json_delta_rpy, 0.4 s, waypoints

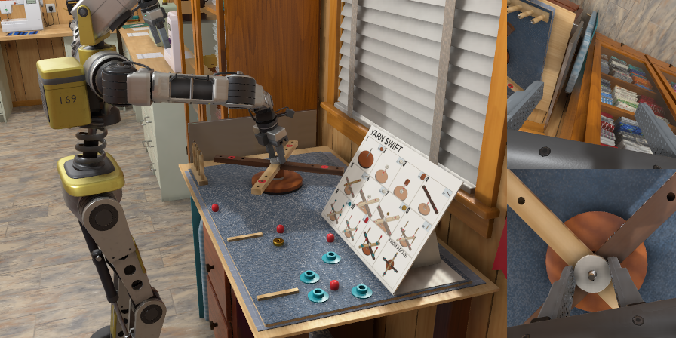R 555 -100 103, 29 7 -95, 24 -97 0, 40. L 324 340 437, 26 0 -97, 0 100 0, 110. Base. Camera -227 -1614 778, 38 84 -39, 90 -43 -2

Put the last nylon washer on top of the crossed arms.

{"right": {"position": {"x": -0.3, "y": 0.1, "z": 0.3}, "rotation": {"roll": -0.4, "pitch": 0.2, "yaw": 0.0}, "grip": 0.47}, "left": {"position": {"x": -0.1, "y": -0.1, "z": 0.3}}, "base": {"forward": -0.1, "left": 0.0, "turn_left": 0.0}}
